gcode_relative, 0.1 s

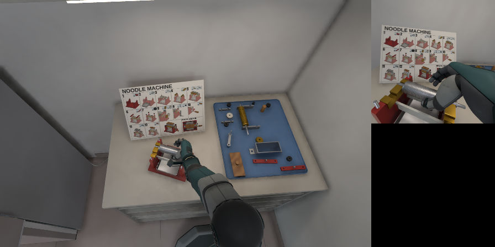R 555 -125 131, 51 30 -81, 59 -81 8, 44, tips 15 17 124, 24 76 126, 6 77 126. Base. Camera 202 67 1012, 43 -31 -85, -58 -82 0

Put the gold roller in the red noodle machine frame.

G4 P0
